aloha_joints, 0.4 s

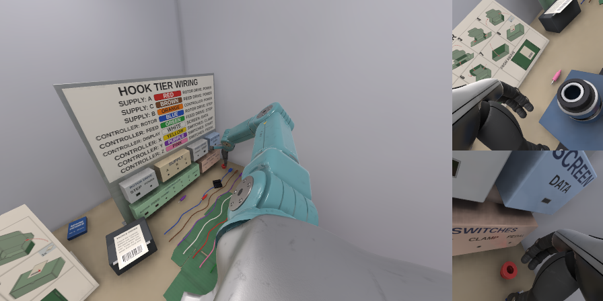R joints 41 101 -76 70 74 -32 69, 271 -806 74, 0 0 -100, 26 -97 0, 49, tips 15 15 124, 24 79 125, 6 79 125. L joints 42 55 -54 138 40 -70 32, 384 149 84, 0 0 -100, -78 62 0, 56, tips 16 -11 125, 24 -82 125, 6 -82 125. Torso joints 289. Base. Head -77 30. Camera 96 -88 569, 20 -84 -50, -97 -23 0
[0.725, 0.960, -0.939, 2.403, 0.706, -1.221, 0.567, 0.58, 0.016, -0.011, 0.125, 0.024, -0.082, 0.125, 0.006, -0.082, 0.125, 0.723, 1.761, -1.325, 1.218, 1.299, -0.554, 1.206, 0.51, 0.015, 0.015, 0.124, 0.024, 0.079, 0.125, 0.006, 0.079, 0.125, 0.289, 0.000, 0.000, 0.000, -1.337, 0.523]

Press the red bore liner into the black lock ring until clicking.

[0.725, 0.960, -0.939, 2.402, 0.706, -1.221, 0.567, 0.58, 0.016, -0.012, 0.125, 0.024, -0.083, 0.125, 0.007, -0.082, 0.126, 0.722, 1.745, -1.334, 1.194, 1.295, -0.531, 1.223, 0.51, 0.015, 0.015, 0.124, 0.024, 0.079, 0.125, 0.006, 0.079, 0.126, 0.289, 0.000, 0.000, 0.000, -1.336, 0.523]
